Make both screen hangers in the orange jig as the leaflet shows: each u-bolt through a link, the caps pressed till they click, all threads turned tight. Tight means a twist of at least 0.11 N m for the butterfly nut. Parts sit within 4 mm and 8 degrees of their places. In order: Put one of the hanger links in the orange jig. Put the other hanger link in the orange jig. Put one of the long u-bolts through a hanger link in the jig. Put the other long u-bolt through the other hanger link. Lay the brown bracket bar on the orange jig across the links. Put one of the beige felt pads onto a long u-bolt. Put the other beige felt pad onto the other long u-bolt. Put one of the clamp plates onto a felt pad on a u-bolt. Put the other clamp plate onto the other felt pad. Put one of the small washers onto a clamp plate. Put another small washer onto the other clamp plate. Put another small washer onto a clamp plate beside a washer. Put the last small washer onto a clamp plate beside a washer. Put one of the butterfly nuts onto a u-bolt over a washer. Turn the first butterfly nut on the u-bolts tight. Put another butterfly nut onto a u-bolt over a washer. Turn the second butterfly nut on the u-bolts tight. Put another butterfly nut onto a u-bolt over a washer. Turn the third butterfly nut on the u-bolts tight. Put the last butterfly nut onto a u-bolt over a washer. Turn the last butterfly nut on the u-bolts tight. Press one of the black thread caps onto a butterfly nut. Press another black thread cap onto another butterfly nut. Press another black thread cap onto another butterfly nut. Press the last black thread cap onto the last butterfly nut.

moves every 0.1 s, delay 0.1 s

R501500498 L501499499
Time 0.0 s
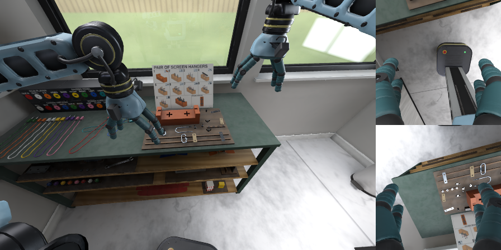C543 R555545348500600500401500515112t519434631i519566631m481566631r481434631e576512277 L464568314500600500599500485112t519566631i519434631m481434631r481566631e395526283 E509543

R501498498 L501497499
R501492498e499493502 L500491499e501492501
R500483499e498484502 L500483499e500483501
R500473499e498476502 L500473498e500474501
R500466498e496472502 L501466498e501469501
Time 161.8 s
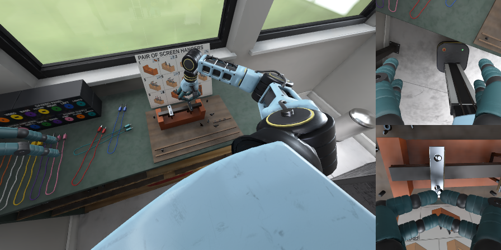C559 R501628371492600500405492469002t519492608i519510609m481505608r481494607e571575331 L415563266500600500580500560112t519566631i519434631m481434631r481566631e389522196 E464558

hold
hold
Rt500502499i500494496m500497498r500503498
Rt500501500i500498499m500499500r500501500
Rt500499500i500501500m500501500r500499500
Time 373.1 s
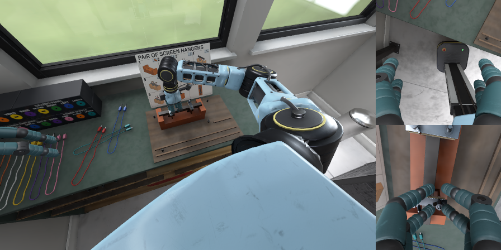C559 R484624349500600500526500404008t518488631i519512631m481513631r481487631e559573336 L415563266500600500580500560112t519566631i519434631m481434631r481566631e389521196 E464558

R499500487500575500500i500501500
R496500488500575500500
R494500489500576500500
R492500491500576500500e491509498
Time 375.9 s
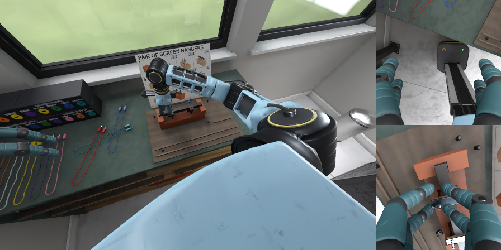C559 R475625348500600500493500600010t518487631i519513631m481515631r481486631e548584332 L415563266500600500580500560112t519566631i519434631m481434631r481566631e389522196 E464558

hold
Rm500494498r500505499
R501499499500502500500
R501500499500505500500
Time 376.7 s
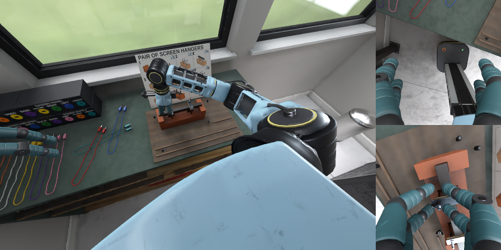C559 R475625348500600500496500600010t518487631i519513631m481514631r481486632e548585331 L415563266500600500580500560112t519566631i519434631m481434631r481566631e389522196 E464558

hold
Rr500506498
Rm500492497
hold
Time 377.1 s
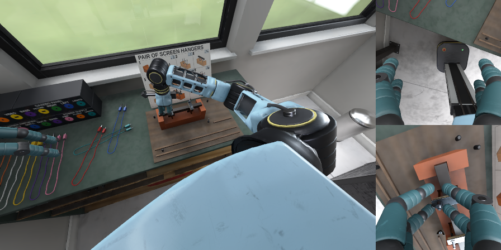C559 R475625348500600500497500600010t518487631i519513631m481514631r481486631e548585331 L415563266500600500580500559112t519566631i519434631m481434631r481566631e389522196 E464558

hold
R501499499500494500500m500491497
R501499497500488500500
R501499496500481500500
R502499495500477500500r500506497
R502494495500475500500
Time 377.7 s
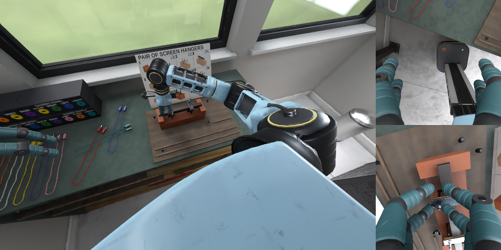C559 R475625347500600500484500599010t518487631i519513631m481512631r481487631e549584332 L415563266500600500580500560112t519566631i519434631m481434631r481566631e389522196 E464558

R502488495500475500500
R502480496500477500500m500495498e501485508
R504476496500482500500t500499500i500501501m500500499r500501500e502481510
R511476497500496500500m500506502r500496502e510480509
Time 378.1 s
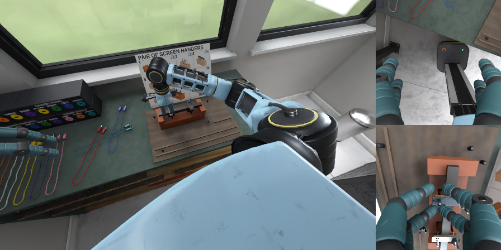C559 R475621346500600500458500591010t518487631i519513631m481507629r481491629e550581334 L415563266500600500580500560112t519566631i519434631m481434631r481566631e389522196 E464558

R521480497500512500500i500501500m500507502r500495502e520480507
R535486497500532500500m500506502e533484502
R545493497500548500500e543489497
R552497497499558500500e548491492
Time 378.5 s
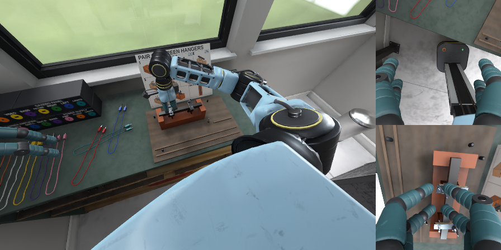C559 R480616345500600500466499594012t518486631i519514631m481512630r481488631e555576335 L415563266500600500580500559112t519566631i519434631m481434631r481566631e389522196 E464558

R555499497499563500500
R556499497499565500500
R557500497499565499500
R557506497500565499500
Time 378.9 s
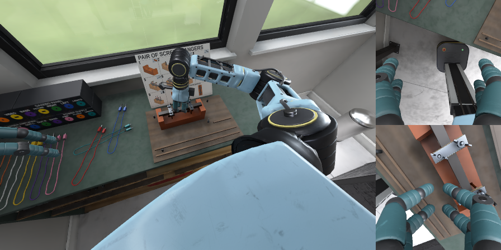C559 R496615345499600500528500596012t518486631i519514631m481514631r481487631e571573332 L415563266500600500580500560112t519566631i519434631m481434631r481566631e389522196 E464558

R556514496500564499500
R552529496500561499500
R548541497500557500500
R545550497500552500500
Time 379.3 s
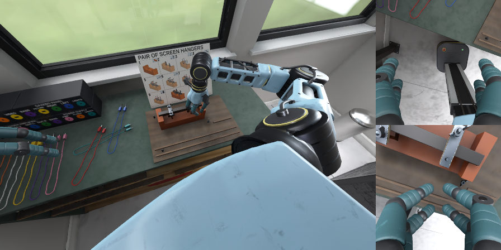C559 R513619344500600500583500556012t518486631i519514631m481514631r481487631e588565325 L415563266500600500580500560112t519566631i519434631m481434631r481566631e388522196 E464558

R542551498500548500500
R535544497500540500500
R527534498500530500500
R517521498500519500500
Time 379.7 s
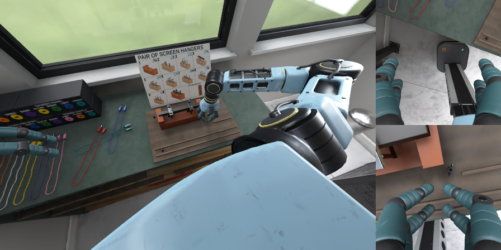C559 R527636344500600500600500502012t518486631i519514631m481514631r481487631e596555319 L415563266500600500580500560112t519566631i519434631m481434631r481566631e388522196 E464558

hold
hold
hold
hold
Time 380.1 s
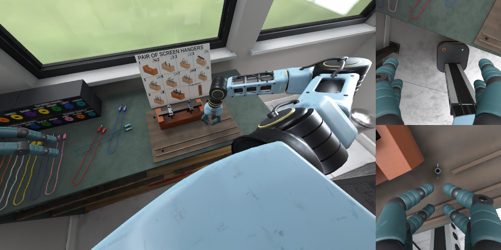C559 R530640344500600500599500489012t518486631i519514631m481514631r481487631e596555319 L415563266500600500580500560112t519566631i519434631m481434631r481566631e388522196 E464558

hold
hold
hold
R499499499
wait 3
R500509499
R500518499
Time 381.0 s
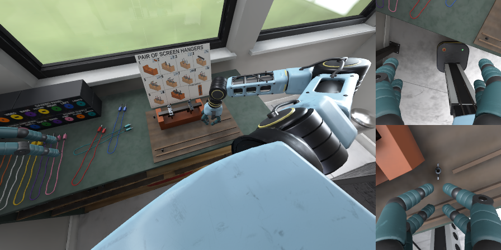C559 R530639344500600500599500489012t518486631i519514631m481514631r481487631e596555319 L415563266500600500580500560112t519566631i519434631m481434631r481566631e388522196 E464558

R500526499500501500500
R500528500
R500524499
R500518500
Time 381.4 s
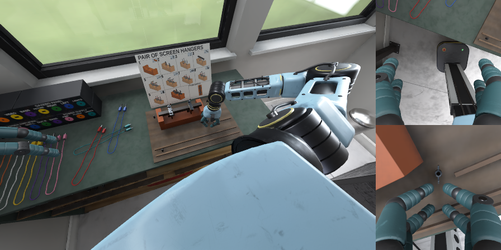C559 R530646344500600500599500489012t518486631i519514631m481514631r481487631e595559319 L415563266500600500580500560112t519566631i519434631m481434631r481566631e388522196 E464558

hold
hold
hold
hold
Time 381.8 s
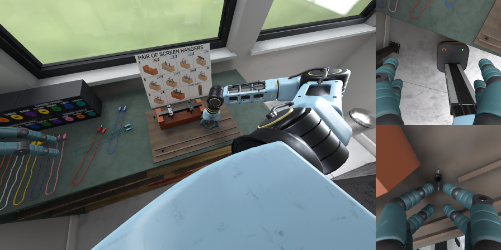C559 R530651344500600500599500489012t518486631i519514631m481514631r481487631e594562319 L415563266500600500580500560112t519566631i519434631m481434631r481566631e388522196 E464558

Rt500506499i500495500m500496500r500504500
hold
Rt500506500m500496500r500504500
Rt500504500i500495500m500495500r500504500
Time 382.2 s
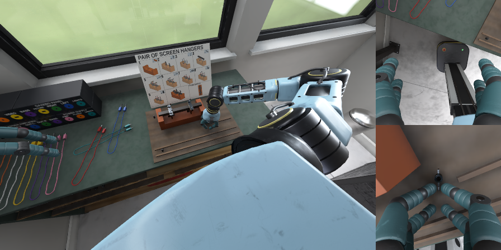C559 R530651344500600500599500489002t518491631i519510631m481510631r481490631e594562319 L415563266500600500580500560112t519566631i519434631m481434631r481566631e388522196 E464558

Rt500504500i500495500r500504500
Rt500502500i500498500m500495500r500504500
Rm500499500r500501500
Rt500505498i500491496m500493497r500507497
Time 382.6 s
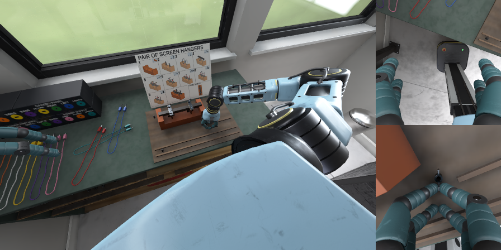C559 R530651344500600500599500489000t518493632i519509632m481507631r481493631e594562319 L415563266500600500580500560112t519566631i519434631m481434631r481566631e388522196 E464558

Rt500510495i500484492m500487493r500514493
Rt500513493i500480489m500482490r500518490
hold
Ri500480490
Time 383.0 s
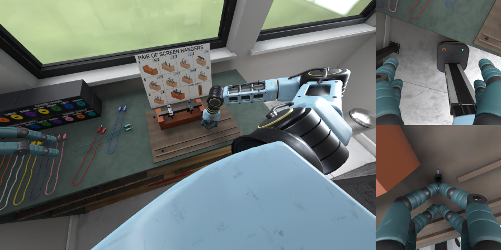C559 R530651344500600500599500489000t518494631i519507631m481505630r481495630e594562319 L415563266500600500580500560112t519566631i519434631m481434631r481566631e388522196 E464558

Rt500512494
hold
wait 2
R501493499
R501485499
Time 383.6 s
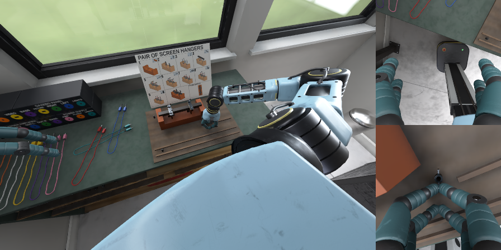C559 R530651344500600500599500489000t518495631i519507631m481505630r481495630e594562319 L415563266500600500580500560112t519566631i519434631m481434631r481566631e388522196 E464558

R500470499
R500456499
R500441499
R500432499500497499500
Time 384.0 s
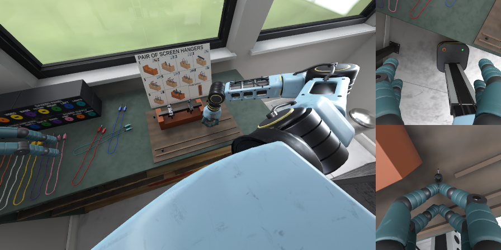C559 R530641344500600500599500489000t518495631i519507631m481505630r481495630e596555319 L415563266500600500580500560112t519566631i519434631m481434631r481566631e388522196 E464558

R498429499500485499500
R496433499500471499500
R494449500499455499500
R492467500499443499500
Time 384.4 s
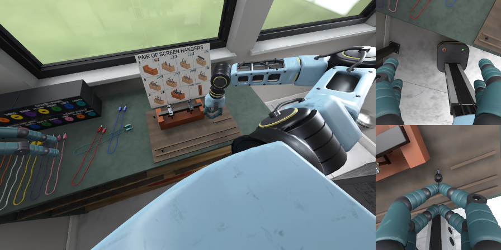C559 R529621344500600501600500506000t518495631i519507631m481505630r481495630e598546317 L415563266500600500580500560112t519566631i519434631m481434631r481566631e388522196 E464558

R491484501499436500500
R490493502499433500500
R490498502499432500500
R491499501500431500500
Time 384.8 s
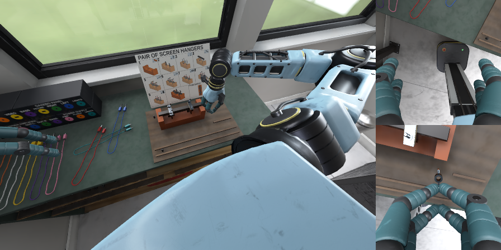C559 R527615344500600500581499559000t518495631i519507631m481505630r481495630e597548318 L415563266500600500580500559112t519566631i519434631m481434631r481566631e388522196 E464558

R491499501500431500500
R491499501500431500500
R490499501500431500500
R490500501500431499500
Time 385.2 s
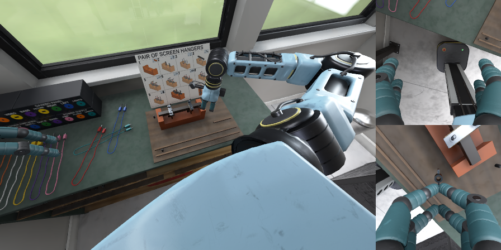C559 R523615345501600500511500599000t518495631i519507631m481505630r481495630e595554320 L415563266500600500580500559112t519566631i519434631m481434631r481566631e388522196 E464558

R490500501500431499500
R491500501500432499500
R491499502500432500500
R490499501500431500500
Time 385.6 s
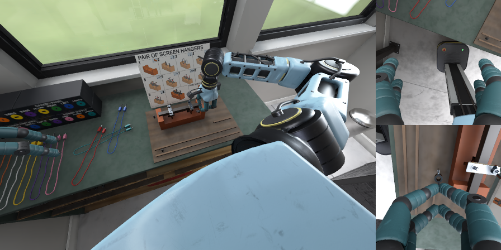C559 R520615346501600501441500581000t518495631i519507631m481505630r481495630e592559322 L415563266500600500580500560112t519566631i519434631m481434631r481566631e388522196 E464558

R490499501500431499500
R490500501500431499500
R491500501500431499500
R491500501499431499500
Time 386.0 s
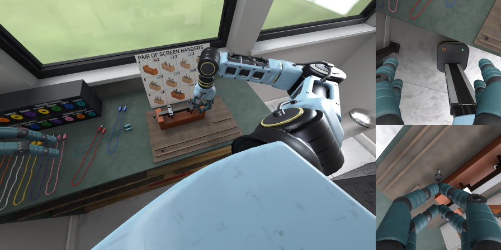C559 R518615347501600501404501530000t518495631i519507631m481505630r481495630e590562323 L415563266500600500580500560112t519566631i519434631m481434631r481566631e388522196 E464558

R491499501499431499500
R491499502500431499500e491506506
R490500501500431499500e491505506
R490500501500431499500
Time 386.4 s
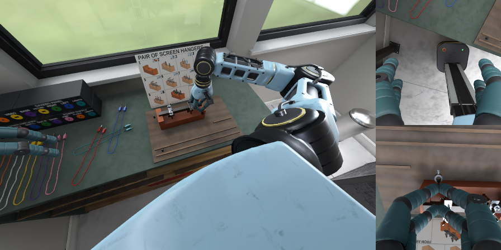C559 R515615347501600501409501458000t518495631i519507631m481505630r481495630e587565325 L415563266500600500580500560112t519566631i519434631m481434631r481566631e388522196 E464558

R490499501499431499500
R491499501499431499500
R491499501499431499500
R491500501500431499500
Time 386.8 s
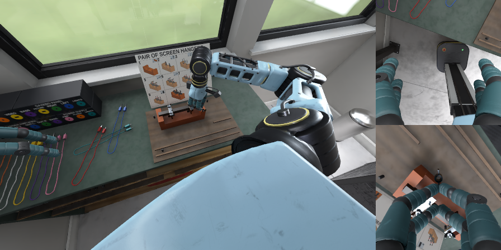C559 R511615348501600501470501405000t518495631i519507631m481505630r481495630e584567327 L415563266500600500580500560112t519566631i519434631m481434631r481566631e388522196 E464558

R491500501500431499500
R490500501500432499500
R491499501499434499500i500480489
R491499501499438499500
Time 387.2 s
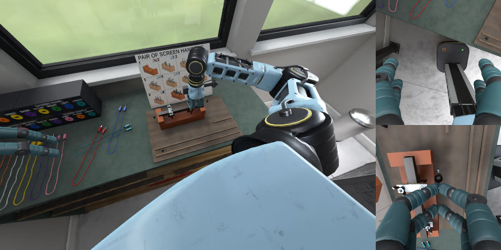C559 R508615349502600502542501409000t518495631i519507631m481505630r481495630e581568329 L415563266500600500580500560112t519566631i519434631m481434631r481566631e388522196 E464558

R493499501500449499500
R495499501500461500500
R497499500500476500500
hold
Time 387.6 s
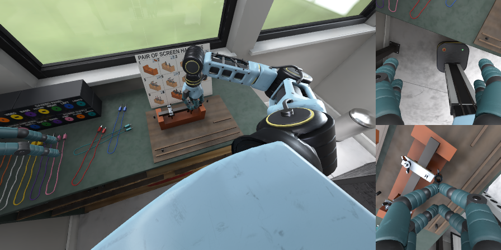C559 R506615349502600502583499444000t518495631i519507631m481505630r481495630e579569330 L415563266500600500580500559112t519566631i519434631m481434631r481566631e389522196 E464558

hold
hold
hold
hold
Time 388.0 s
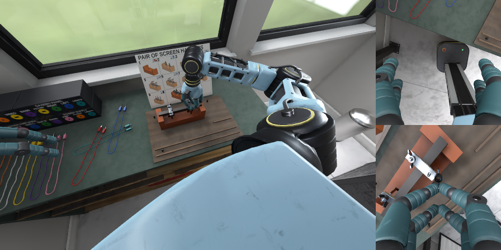C559 R506615349502600502586499450000t518495631i519507631m481505630r481495630e579569330 L415563266500600500580500560112t519566631i519434631m481434631r481566631e389522196 E464558

R496504501498499501500
R491508502496499502500
R488513504495499502500
R488514504495500502500
R491513502
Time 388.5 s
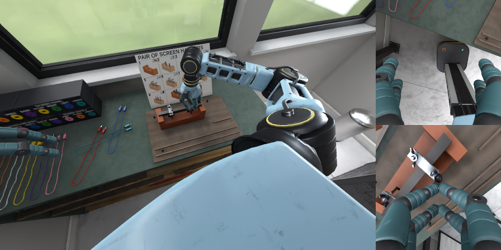C559 R503617350500600498587499450000t518495631i519507631m481505630r481495630e576571331 L415563266500600500580500560112t519566631i519434631m481434631r481566631e388522196 E464558

R495511500498500501500
R498509499
R500507499
hold
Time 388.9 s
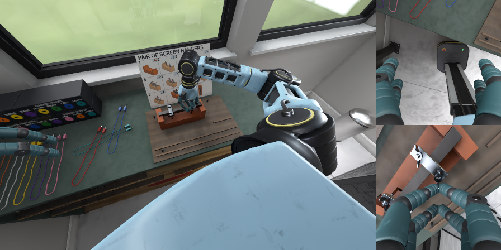C559 R501621351499600495587498450000t518495631i519507631m481505630r481495630e575573330 L415563266500600500580500559112t519566631i519434631m481434631r481566631e389522196 E464558

hold
hold
hold
R501501499
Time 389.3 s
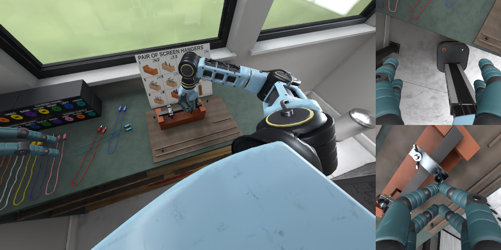C559 R501622351499600495587498450000t518495631i519507631m481505630r481495630e575573330 L415563266500600500580500560112t519566631i519434631m481434631r481566631e389522196 E464558

R501503499t500508497i500484492m500487494r500513494
Rt500503499i500494498m500495498r500504498
R500503499t500499500i500501500m500501500r500499500
Rt500497500i500503500m500503500r500497500
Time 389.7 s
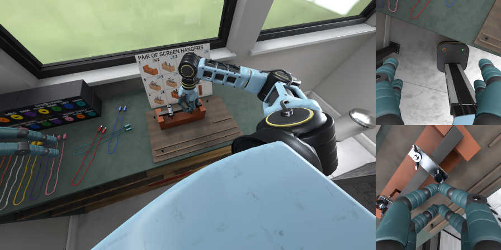C559 R501623351499600495587498450000t518494631i519508631m481506630r481494630e575573330 L415563266500600500580500560112t519566631i519434631m481434631r481566631e389522196 E464558

Rt500495500i500505500m500505500r500495500
Rt500492499i500507499m500507500r500494500
Rt500494500r500494501
Ri500503500
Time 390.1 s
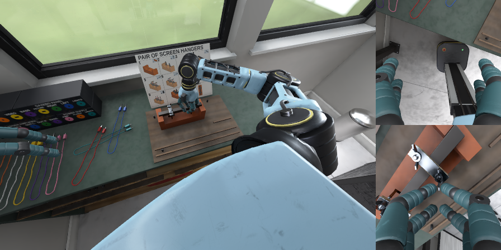C559 R501623351499600495587498450007t518489631i519512631m481510631r481490630e575573330 L415563266500600500580500560112t519566631i519434631m481434631r481566631e389522196 E464558

Rm500503500r500497500
Rr500498500
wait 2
R506500507503500499500
R511501515505502499500
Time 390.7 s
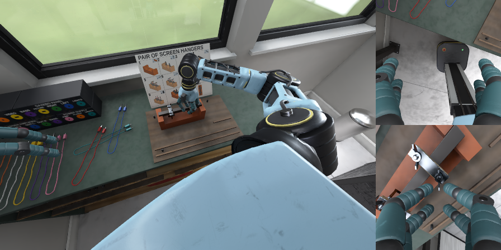C559 R502623351499600495587498450014t518485631i519515631m481515631r481485631e575573330 L415563266500600500580500560112t519566631i519434631m481434631r481566631e389522196 E464558

R517502522505510499500
R521502525504521499500
R520502519502536499500
R518501511501550499500
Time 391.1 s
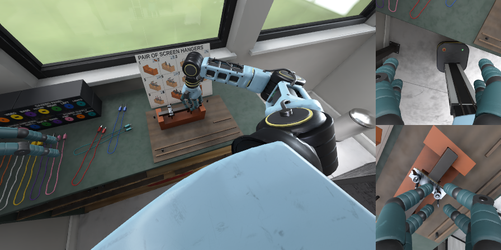C559 R507624358500600500577500436014t518485631i519515631m481515631r481485631e578571329 L415563266500600500580500560112t519566631i519434631m481434631r481566631e388522196 E464558

R512501501501563500500
R508500493501571500500
R504500489500576500500
R501499487500578500500
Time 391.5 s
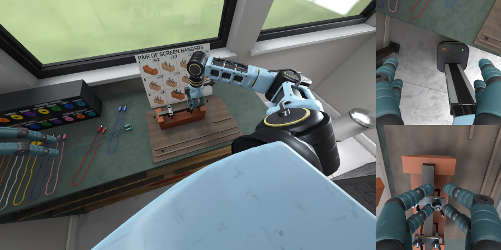C559 R510624358500600500517500401014t518485631i519515631m481515631r481485631e580571328 L415563266500600500580500560112t519566631i519434631m481434631r481566631e388522196 E464558

R498499487500579500500
R496499487500579500500
R493500489500579500500e497506500
R492500490500579500500m500499501
